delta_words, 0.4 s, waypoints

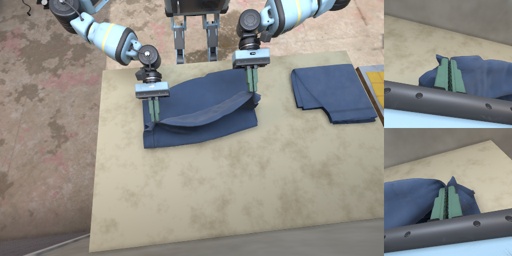R -126 607 265, 8 39 -92, -100 0 -9, 4. L 202 543 345, 8 38 -92, -100 -1 -9, 3. Base. Camera 739, 0 94 35, 100 0 0

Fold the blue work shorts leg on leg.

R left 2 down 19 away 22 tipnear 2 close 2 L left 5 down 40 away 40 tipaway 0 close 1 B500500500
